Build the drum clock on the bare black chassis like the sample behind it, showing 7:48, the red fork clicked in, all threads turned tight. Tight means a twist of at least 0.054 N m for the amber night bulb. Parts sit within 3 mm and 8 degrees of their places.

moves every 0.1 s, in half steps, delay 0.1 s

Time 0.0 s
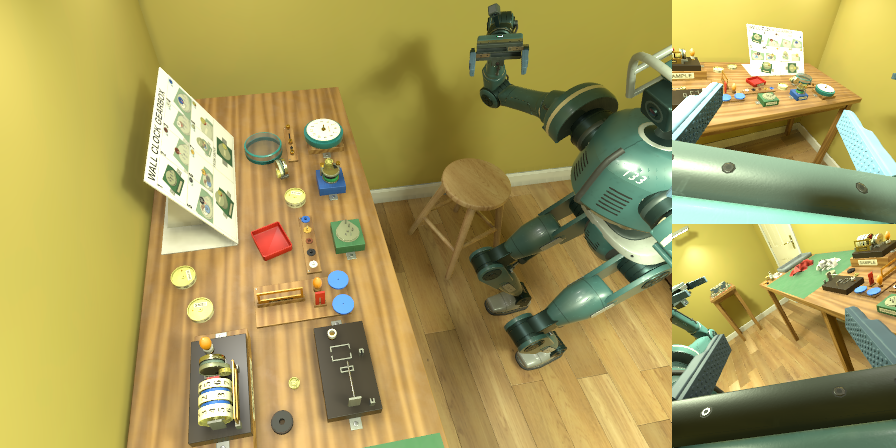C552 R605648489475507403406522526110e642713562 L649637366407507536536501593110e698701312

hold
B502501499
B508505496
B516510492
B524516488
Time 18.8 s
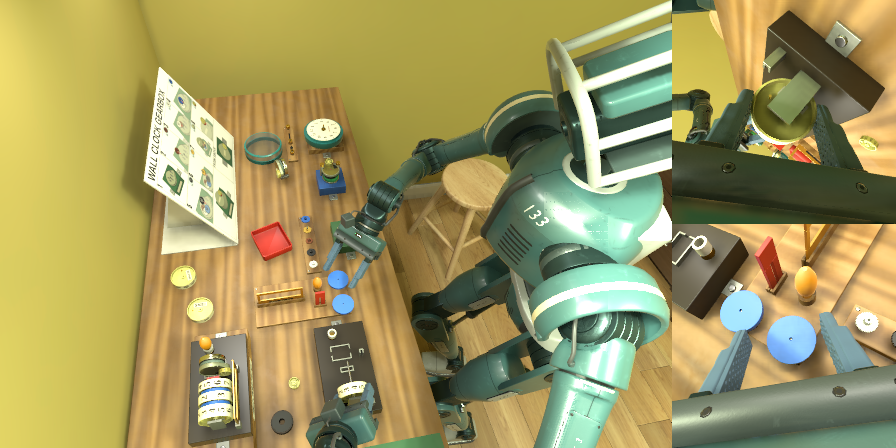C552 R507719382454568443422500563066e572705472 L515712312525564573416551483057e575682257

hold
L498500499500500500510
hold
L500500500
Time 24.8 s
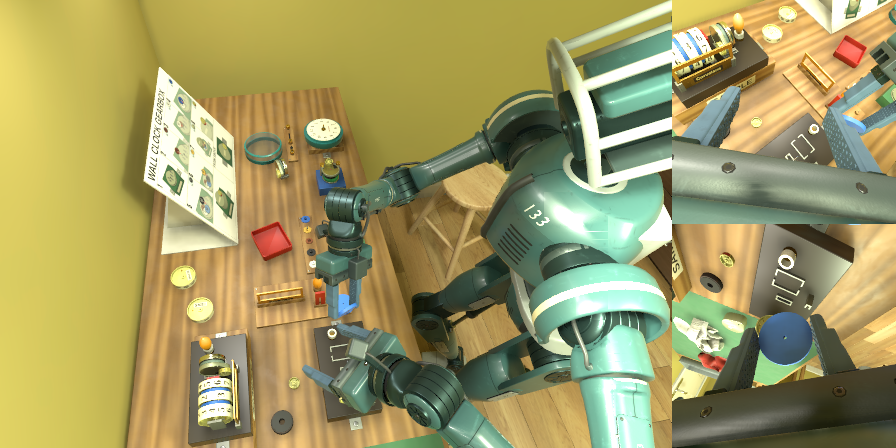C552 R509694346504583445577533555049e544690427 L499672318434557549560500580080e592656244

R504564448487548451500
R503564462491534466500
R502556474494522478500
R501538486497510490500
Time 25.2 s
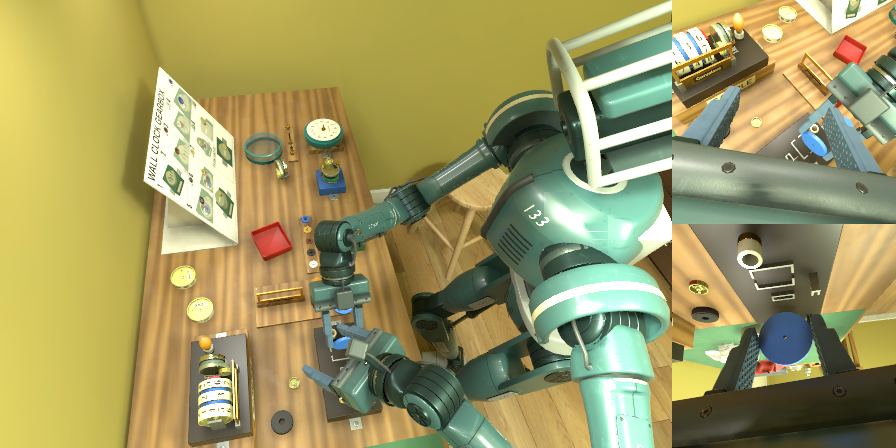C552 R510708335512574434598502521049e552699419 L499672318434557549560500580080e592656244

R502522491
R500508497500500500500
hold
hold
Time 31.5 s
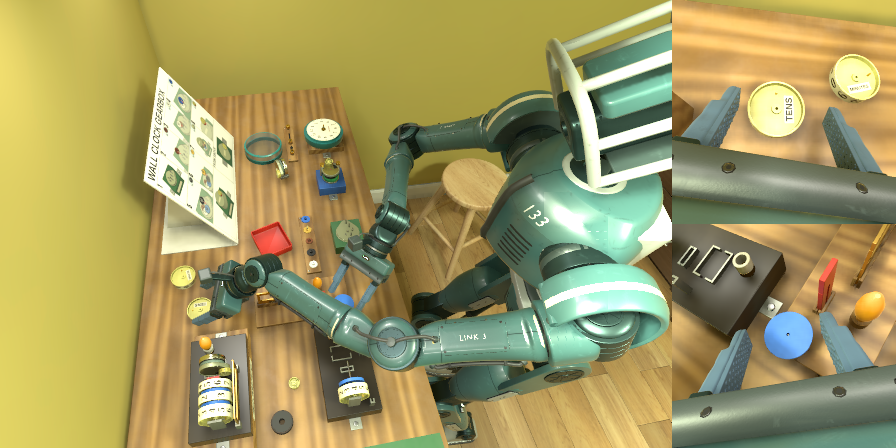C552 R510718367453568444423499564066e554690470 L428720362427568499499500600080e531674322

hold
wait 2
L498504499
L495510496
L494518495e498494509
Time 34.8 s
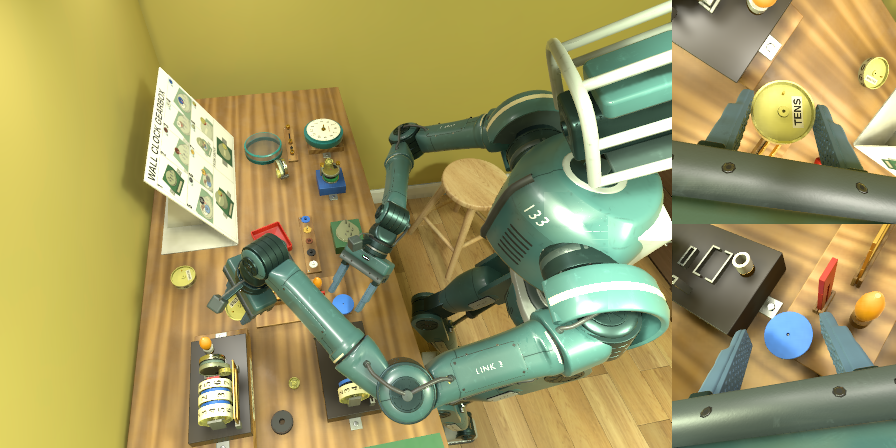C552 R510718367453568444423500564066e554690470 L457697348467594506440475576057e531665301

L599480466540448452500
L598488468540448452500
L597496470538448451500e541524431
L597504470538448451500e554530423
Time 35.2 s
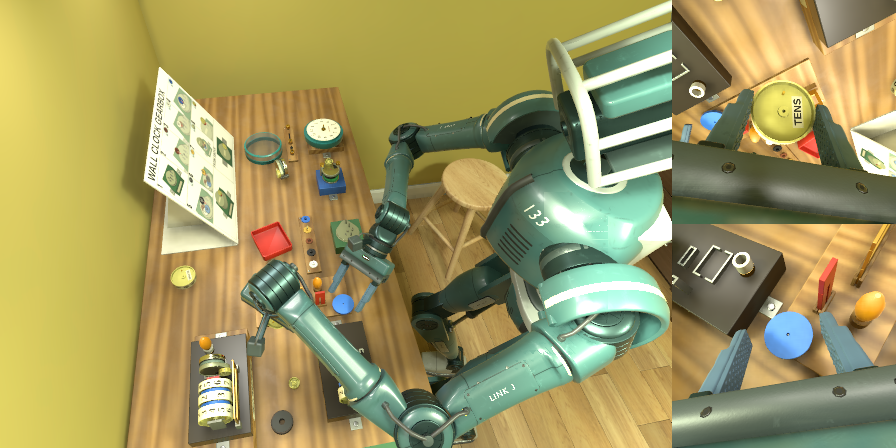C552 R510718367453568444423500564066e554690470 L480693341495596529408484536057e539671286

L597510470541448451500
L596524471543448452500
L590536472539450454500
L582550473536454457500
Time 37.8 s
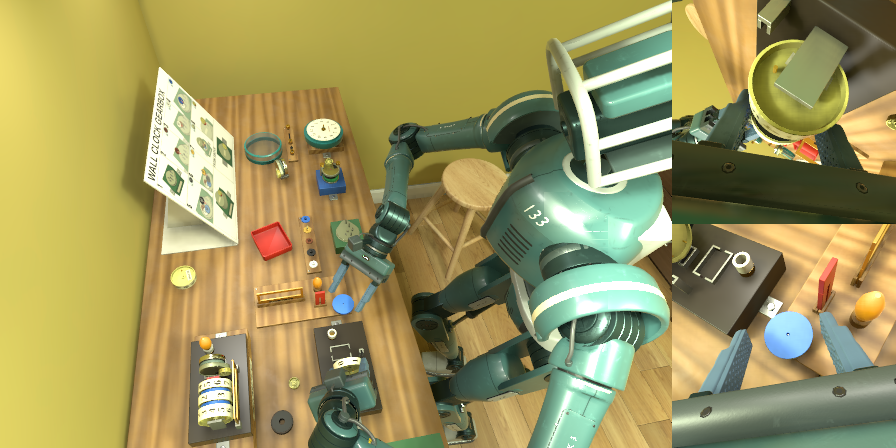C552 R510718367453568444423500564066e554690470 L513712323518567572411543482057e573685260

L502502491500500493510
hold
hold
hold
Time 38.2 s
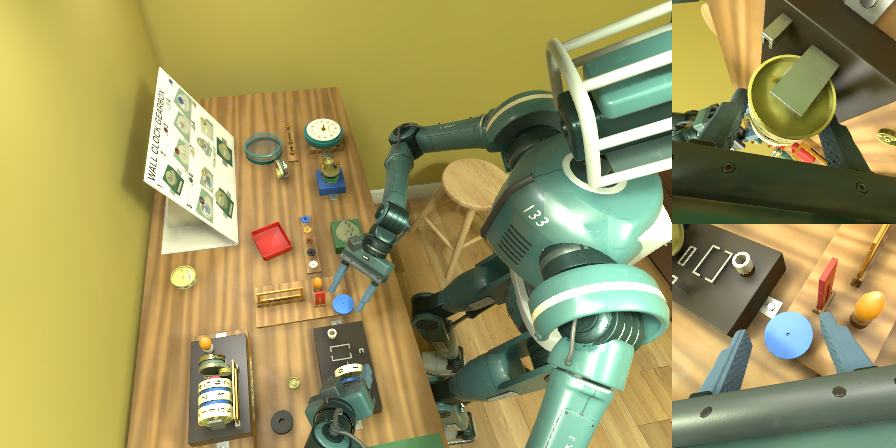C552 R510718367453568444423500564066e554690470 L513712321521565573414548482067e573685260

L500498500499500502500
L499500502498500513500
L498500503495500526500
L498502506492500544500
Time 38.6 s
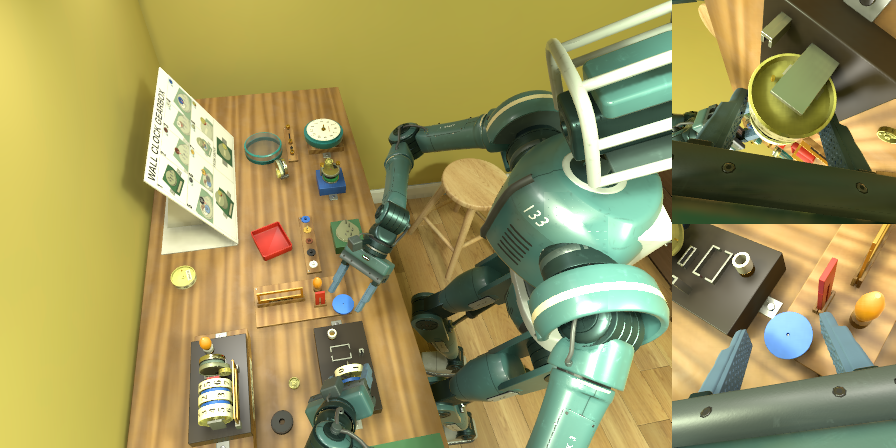C552 R510718367453568444423500564066e554690470 L513712321519566572412544482067e574685259

L497502508489500559500
L497500508489500566500e564480467
L495498506489500566500
L495500506489500566500
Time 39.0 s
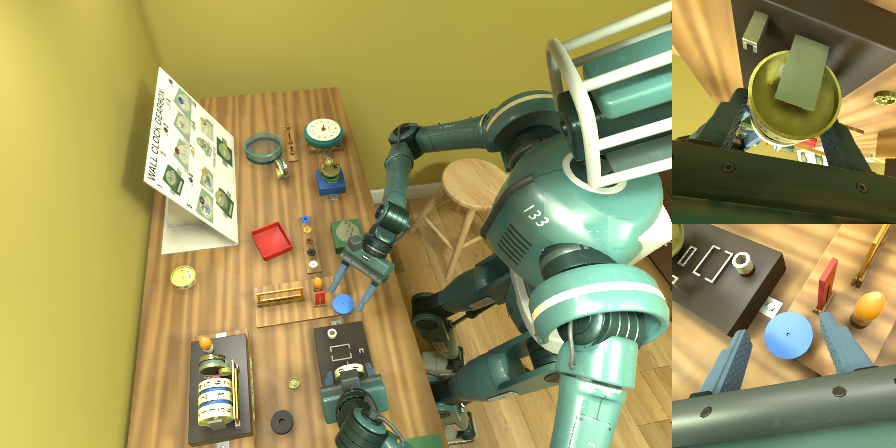C552 R510718367453568444423500564066e554690470 L512713323492574567402507480067e584681253

L495500506490500564500
L497498508492500551500
L498496506494500538500
L498496503497500520500
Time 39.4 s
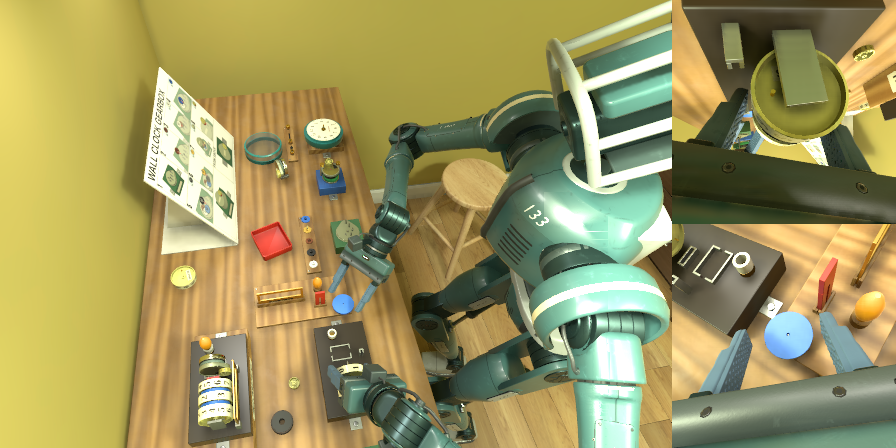C552 R510718367453568444423500564066e554690470 L511713324458568561410460482067e596674248

L499500502500500507485
hold
hold
hold
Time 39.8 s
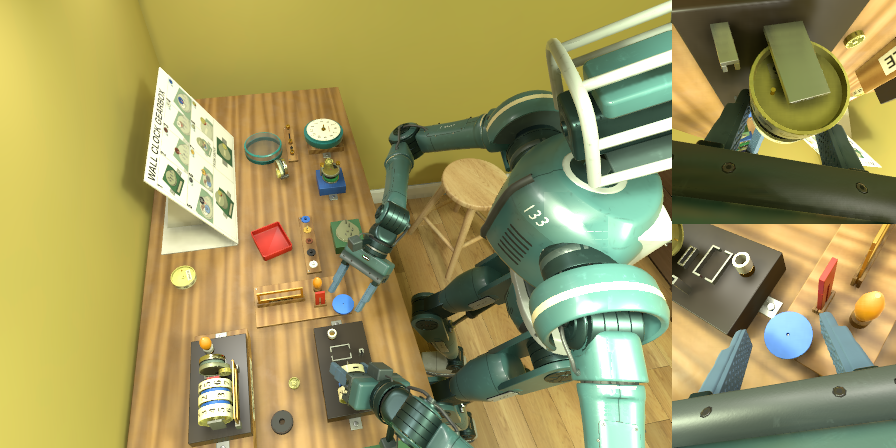C552 R510718367453568444423500564066e554690470 L511712324454565560413454483057e597673247

hold
L501502498502500487500
L501504498506500472500
L503504500507500453500
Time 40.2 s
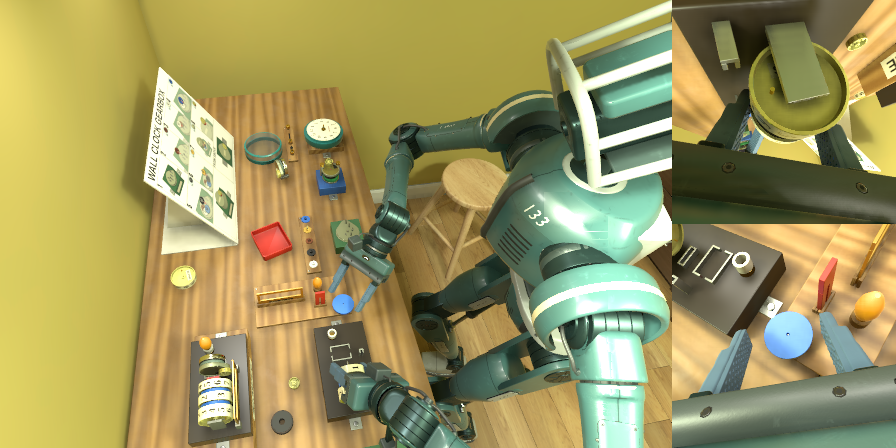C552 R510718367453568444423500564066e554690470 L511712324458567561410460482057e596674248

L503504500510500440500
L503504500511500434500
L503502500511500434500
L502502501511500434500
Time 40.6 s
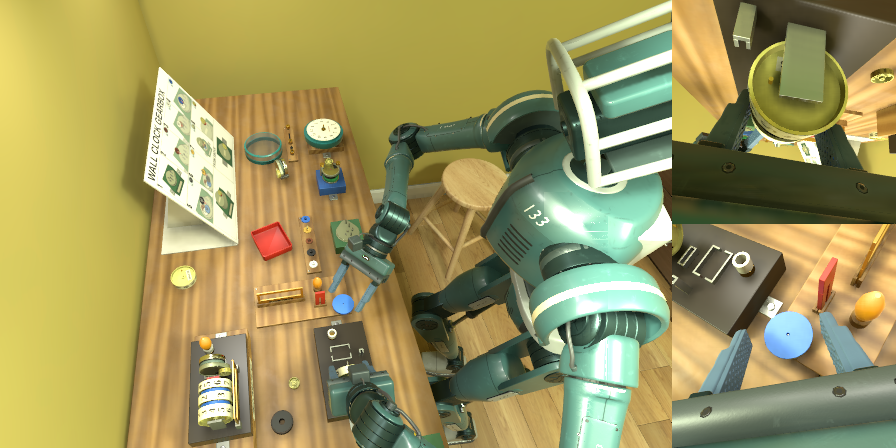C552 R510718367453568444423500564066e554690470 L512712324488574566402501481057e586680252

L502502501510500436500
L502502501508498449500
L502502501506498462500
L500502500503500480500
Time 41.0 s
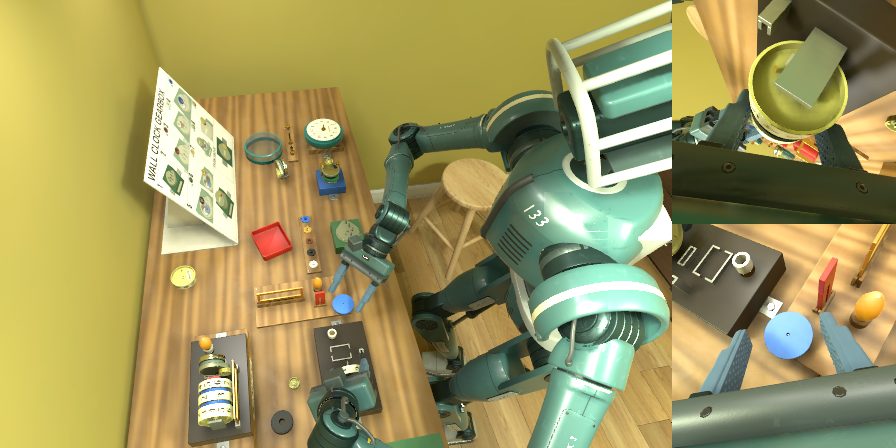C552 R510718367453568444423500564066e554690470 L512712324517567572411542482057e574685259

L499502502500500493500
hold
hold
L498502499499500502510
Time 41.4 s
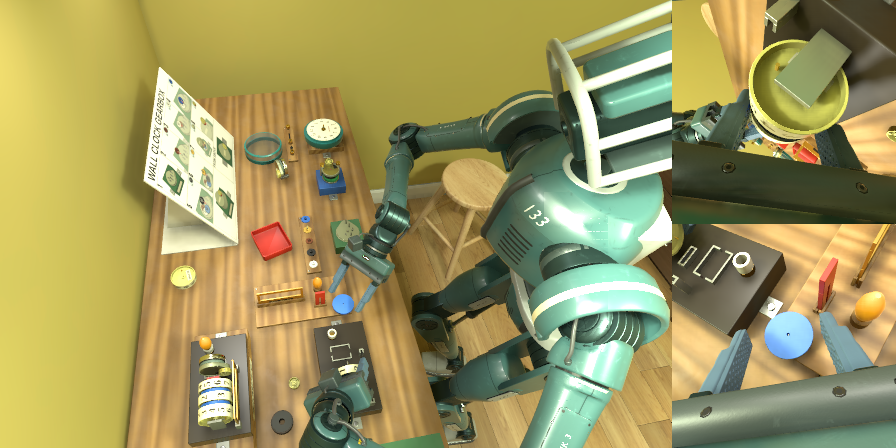C552 R510718367453568444423500564066e554690470 L512712325522565572414548483057e571685261

hold
hold
L500500500502498501500
L500500500500498503500
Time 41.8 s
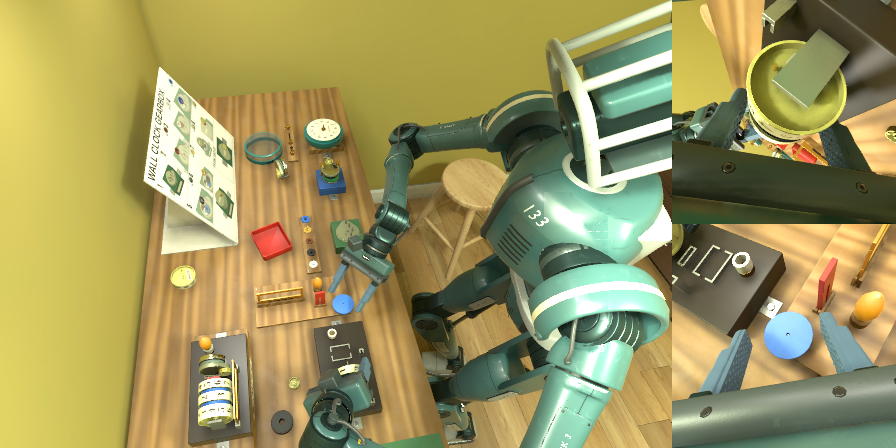C552 R510718367453568444423500564066e554690470 L512712324521566572414547482067e571685261

L500500500498500513500
L497500500495500526500
L498500499492500544500e542492476
L498500499489500559500
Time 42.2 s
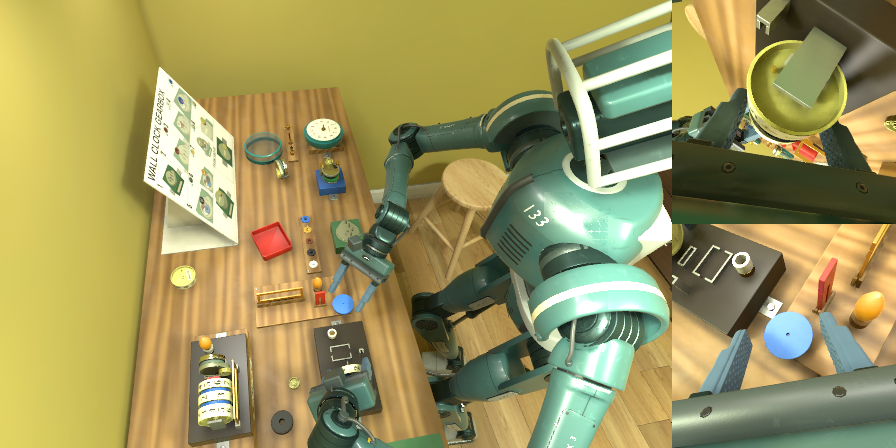C552 R510718367453568444423500564066e554690470 L512712324509571570407531481067e576684258

L500500500489500566500
L497500500489500566500
L497500500489500566500
L497500500490500564500
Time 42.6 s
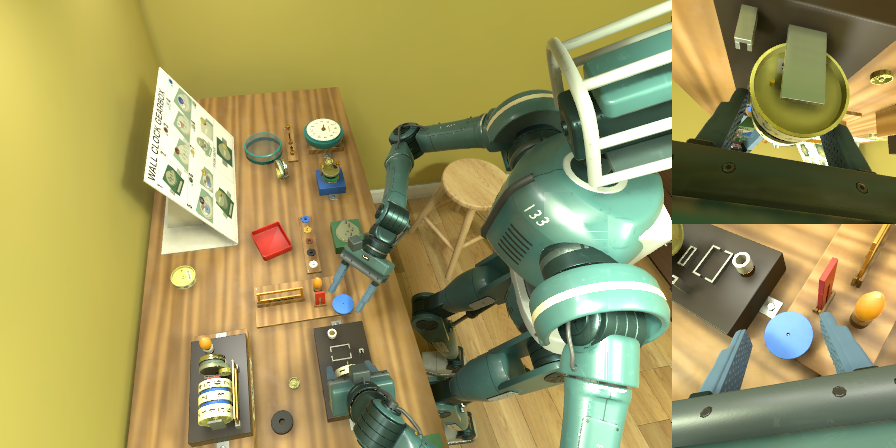C552 R510718367453568444423500564066e554690470 L511713324479574564403489480067e586680252

L497498500492500554500
L497496500495500536500
L499498502499500519500
L500500500500500507485
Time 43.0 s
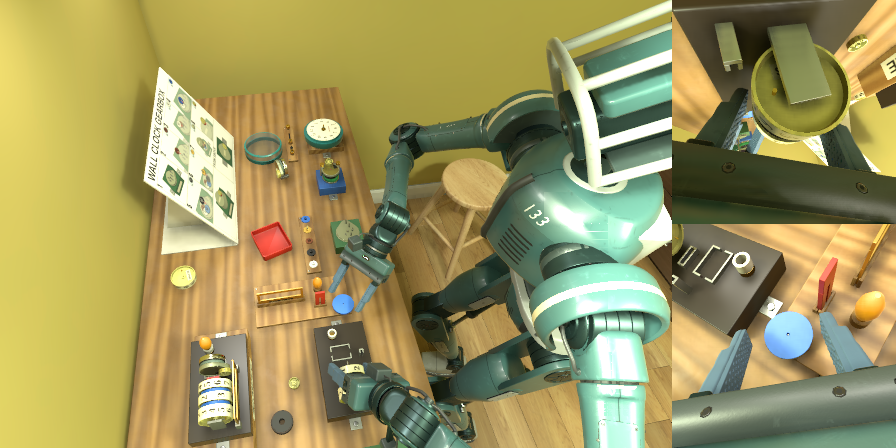C552 R510718367453568444423500564066e554690470 L511712324455566560412456482067e596673247

hold
hold
hold
L500502500500500497500
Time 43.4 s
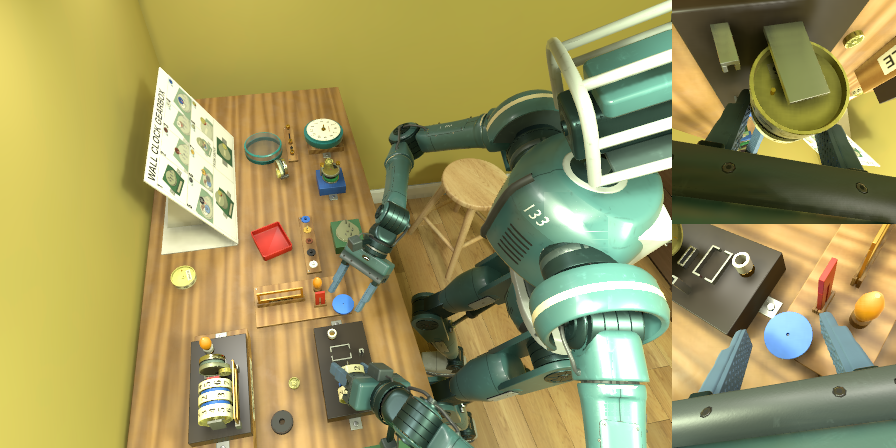C552 R510718367453568444423500564066e554690470 L511712324454565560413454482057e597672247

L501504498502500487500
L501504498503500475500
L502504497506500458500
L504504495509500444500
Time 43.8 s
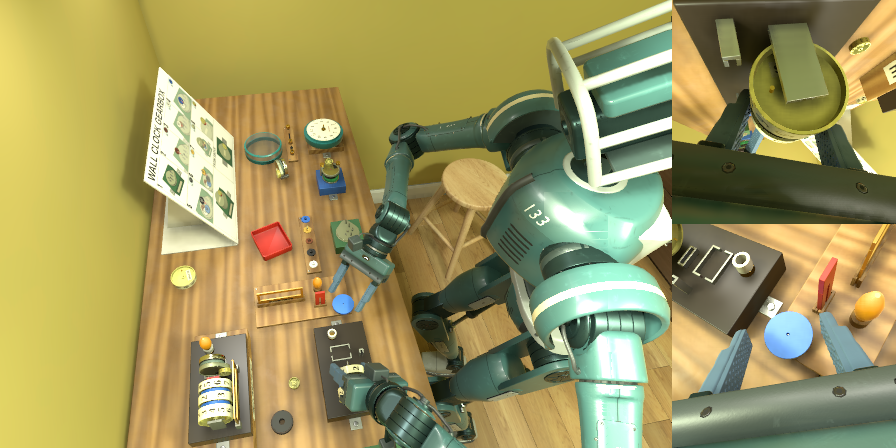C552 R510718367453568444423500564066e554690470 L511712324465570562407470481057e593675249

L504504495511500438500
L504504495512500437500
L504504495510500436500
L504502495509500437500
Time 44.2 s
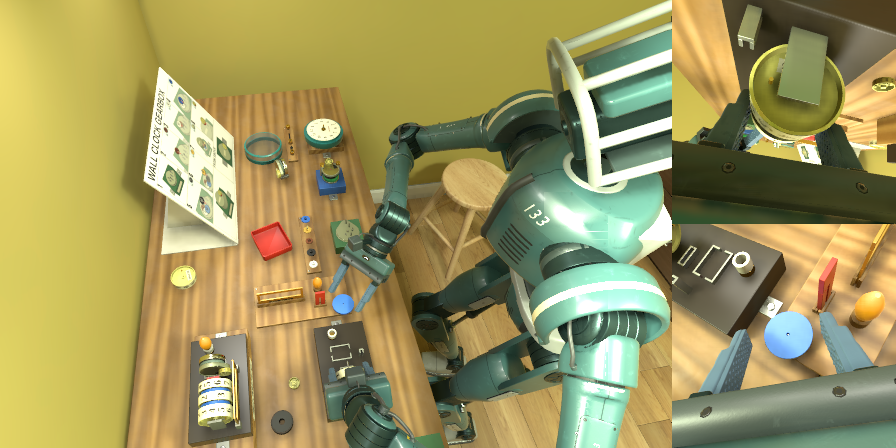C552 R510718367453568444423500564066e554690470 L512712323497573568403515481057e581682254

L505502494509500444500
L503502492507500453500
L502502491504500471500
L500502493499500487500
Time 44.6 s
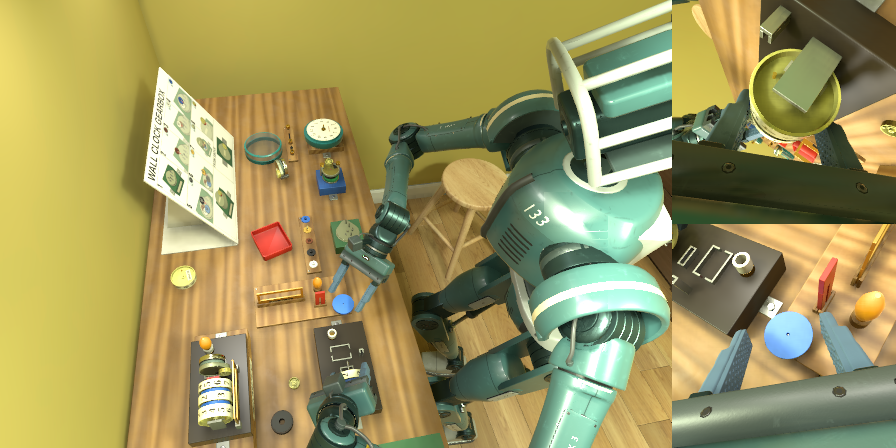C552 R510718367453568444423500564066e554690470 L513712322520566573412545483057e574684259

hold
hold
L500502497500500500500
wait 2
L500502497500500500510
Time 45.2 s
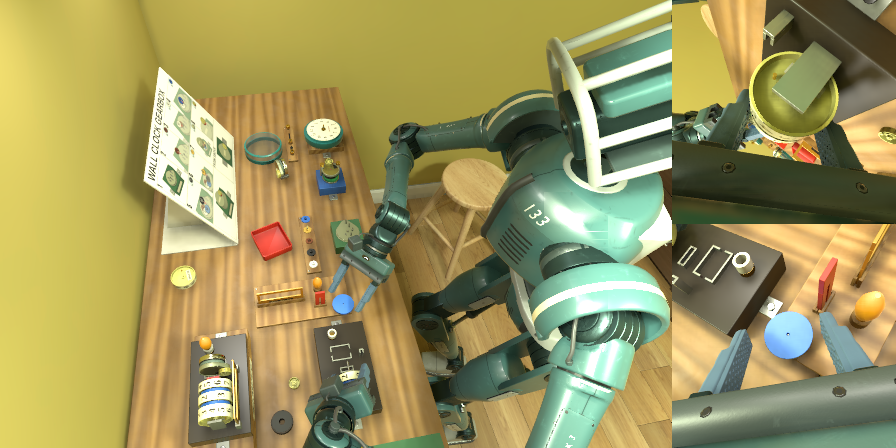C552 R510718367453568444423500564066e554690470 L513712322521565573414547483057e573684260

hold
L500502500
hold
hold
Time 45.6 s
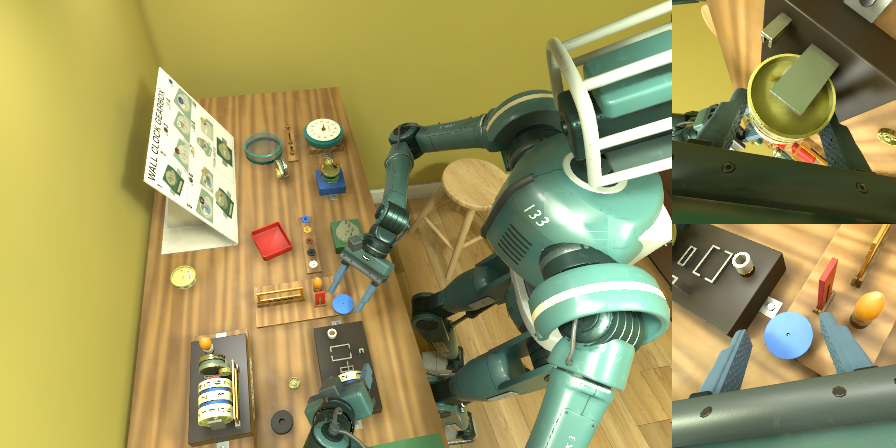C552 R510718367453568444423500564066e554690470 L513712321521565573414548483067e573684260

hold
hold
R500502500 L500498500
R497508498 L498494496
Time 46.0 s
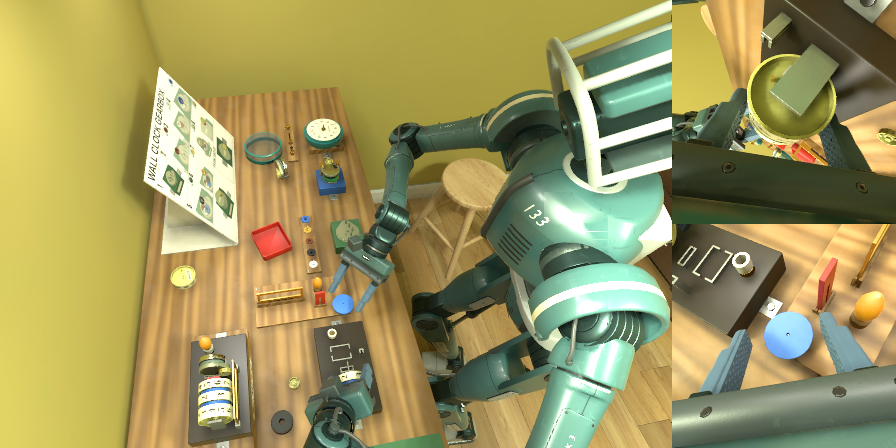C552 R510718367453568444423500564066e554690470 L513712321521565573414547483067e573684260

R494516495 L497488490
R492518494 L496476485499500502500
R494518495500500500478 L493464480498504506513
L491454478494514515500
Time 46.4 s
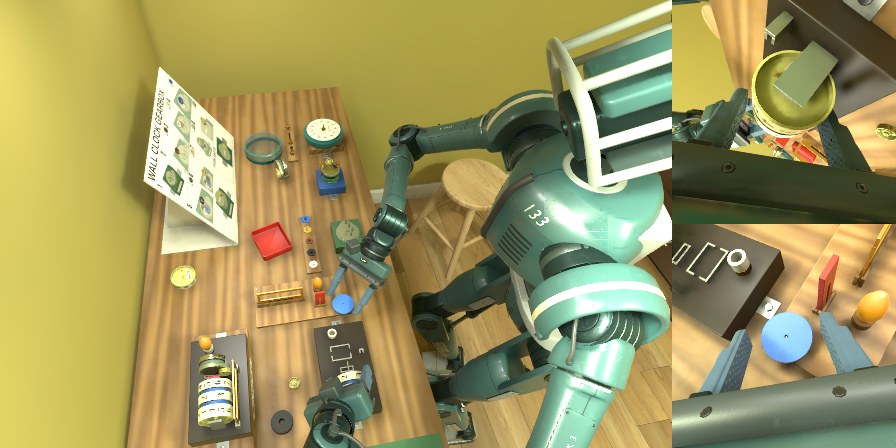C552 R509721366453568444423500564066e554691469 L512710320521566572414547482067e573683259

L491452481491524526500
L492452487487536538500e478484503
L493456492483546547500
L491460496481550553500
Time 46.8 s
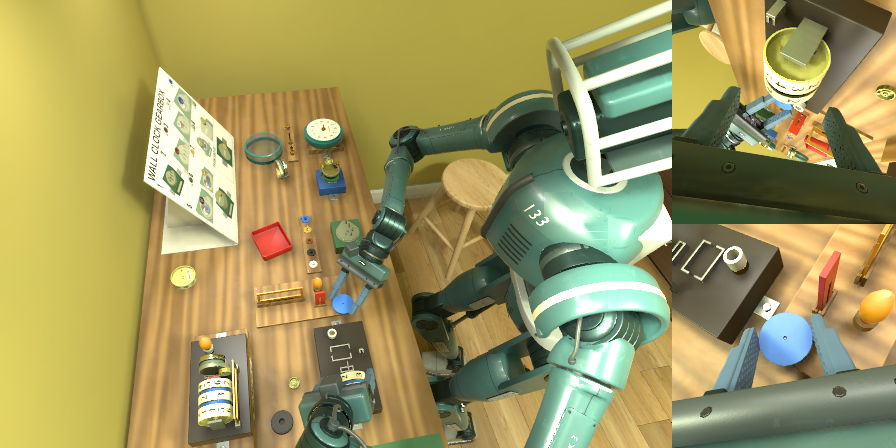C552 R508722366453568444423500564049e554692468 L511699316520575563404526498080e568678259

L491464496481554556500e487462491
L491466496481554556500
L490468497481554556500
L487468501480554557500
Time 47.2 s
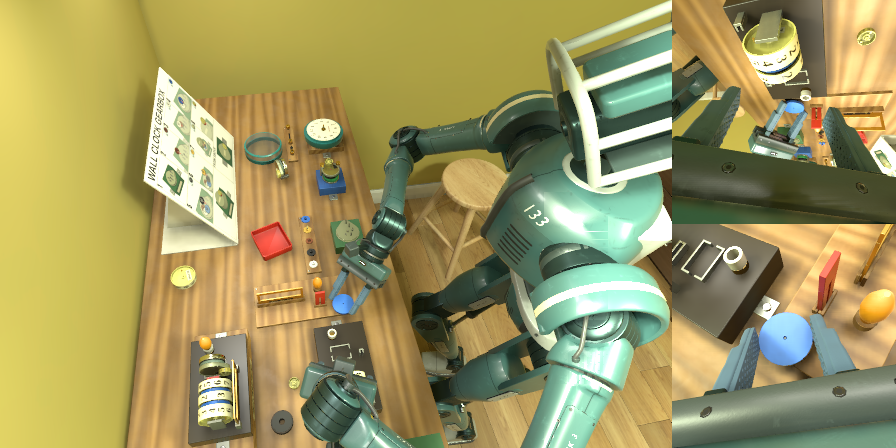C552 R508722366453568444423500564049e554692468 L509692315510587547405494530080e566673258

L486468499480552557500
L486470499480552557500
L487472501481554556500
L486472502481554556500
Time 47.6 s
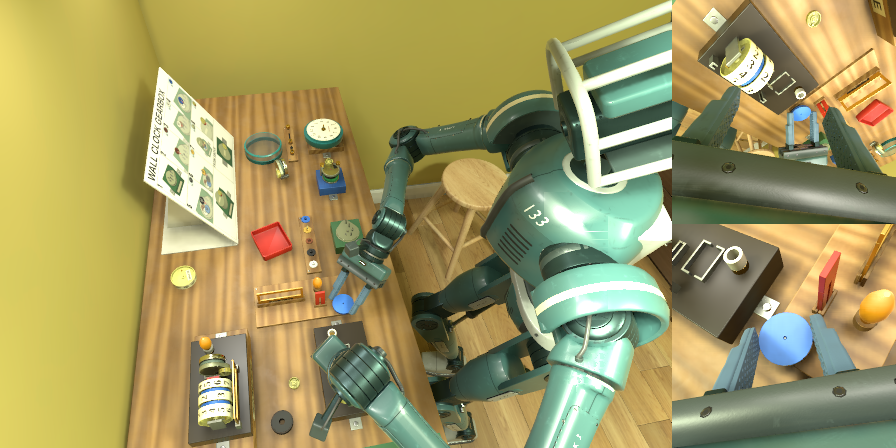C552 R508722366453568444423500564049e554692468 L506685315488593534432467565080e566670256

L486472502481554556500
L488472503481552556500
L488472503481552556500e540500480
L486474505481554556500
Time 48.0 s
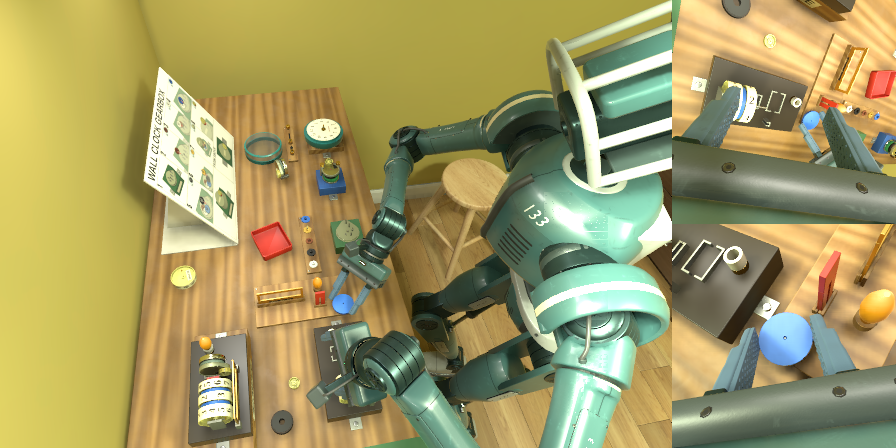C552 R508722366453568444423500564049e554692468 L503680315463588531478460589080e571667253

L488476506481554556500
L490478507480554557500
L491482508481552556500
L491486508483548550500
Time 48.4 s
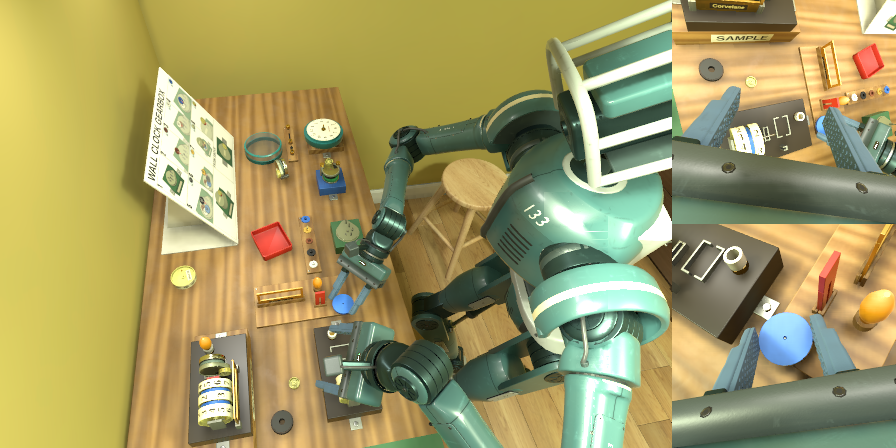C552 R508722366453568444423500564049e554692468 L501674316443573537528474593080e581665248

L494490508486540542500
L496492505492528531500
L498496503496518519500
hold
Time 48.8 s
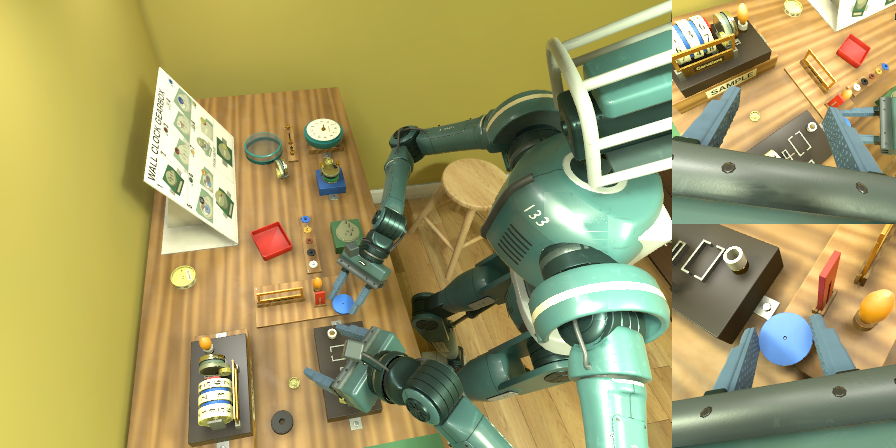C552 R508722366453568444423500564049e554692468 L499672318435559548557497582080e591658245

L497500500499502502500
hold
L500500500
L500502500500500500500
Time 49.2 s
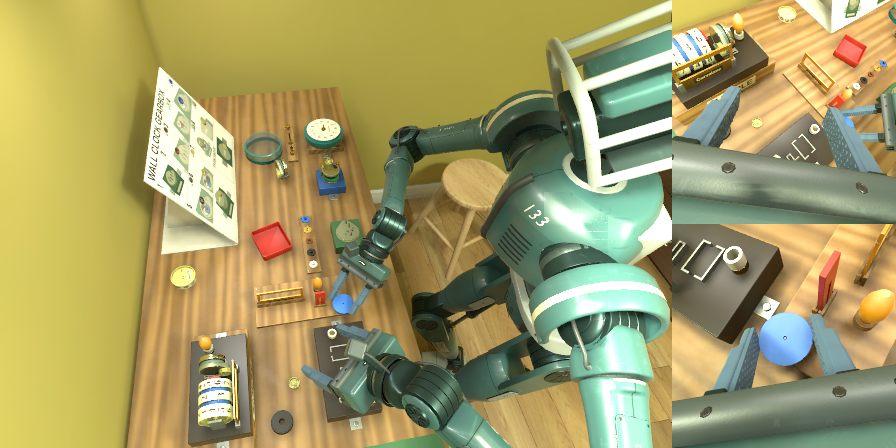C552 R508722366453568444423500564049e554692468 L499672318435557550561500580080e592657244

L502500501
R500498500
R500492500 L500500500
R500486500
R498474499500502497500
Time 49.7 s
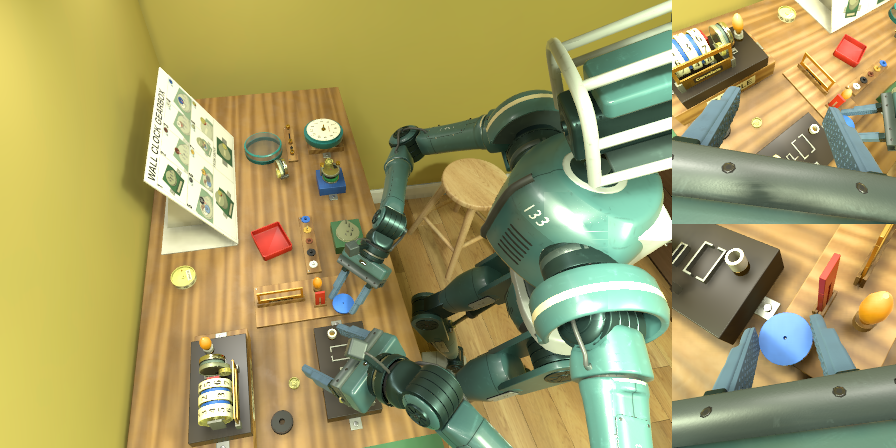C552 R508721366453568444423500564049e554691468 L499672318435557550561500580080e592657244

R500458497498506493500
R499434492496514485500
R501418486493522475500
R498404479492534464500
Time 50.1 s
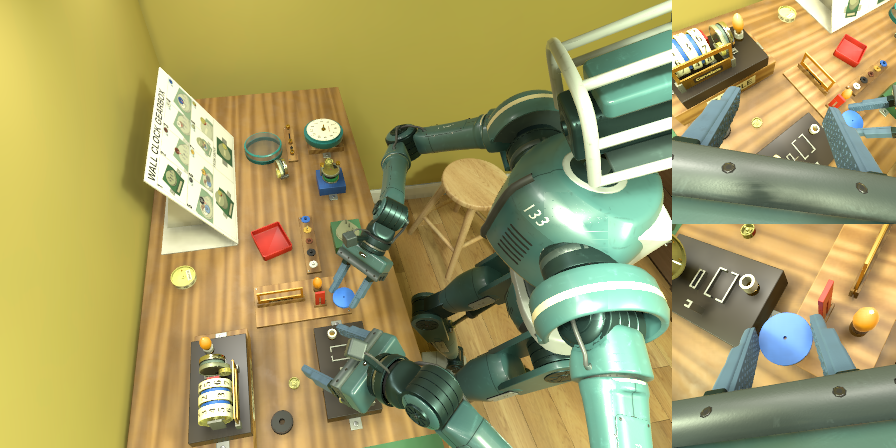C552 R508708364455571446430509570049e549687465 L499672318435557550561500580080e592657244

R499400474490544453500e447458431
R500410470487552443500e451458422
R502422467485556439500
R503438462483558438500
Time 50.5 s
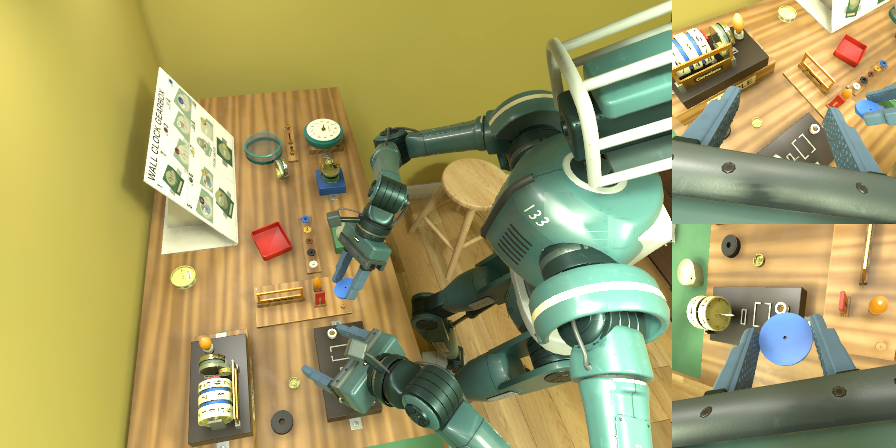C552 R508691359465580452461534585049e541681454 L499672318435557550561500580080e592657244

R503452462485560439500
R503468462485560437500
R504480461483560438500
R502496460483560438500
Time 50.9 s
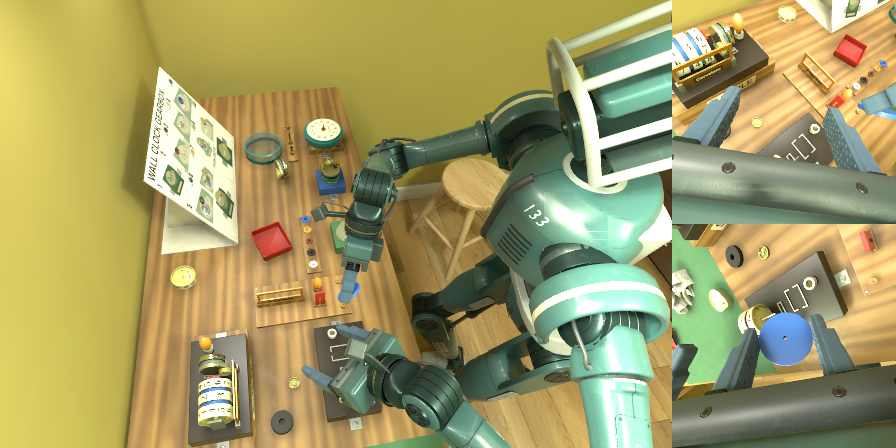C552 R509682351484587453518549585049e537677437 L499672318435557550561500580080e592657244

R504508458483560438500
R504524458483560435500
R502536460483560438500
R502558460483558438500
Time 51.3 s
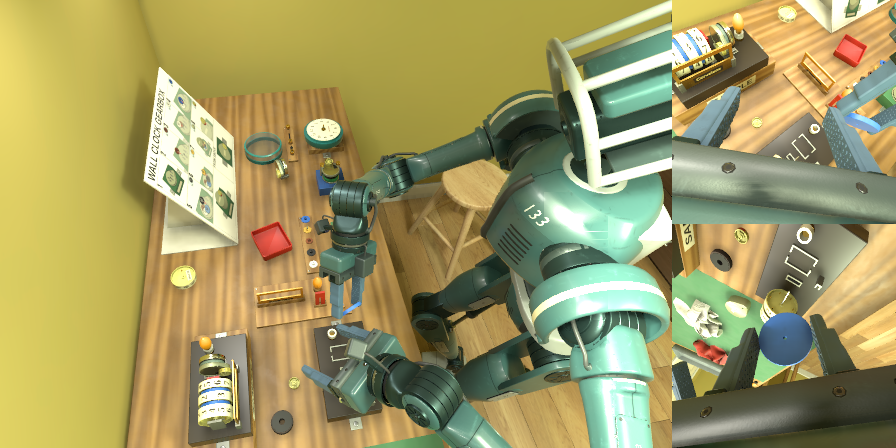C552 R510685342502584446571537560049e539680427 L499672318435557550561500580080e592657244

R501574461484554444500
R501586466487546451500
R500588470490538463500
R501578478493524475500e536546489
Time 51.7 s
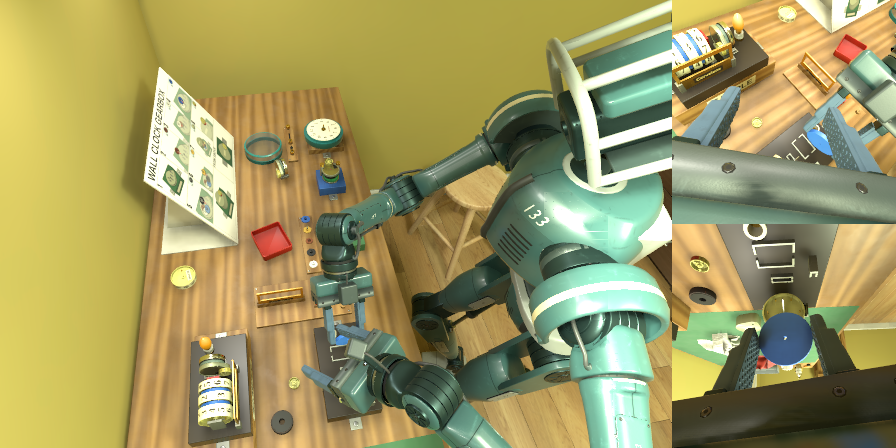C552 R510703334512575435597506524049e548694422 L499672318435557550561500580080e592657244

R502560484495514486500
R500536490499506494500
R501520496
R501508498500500500500
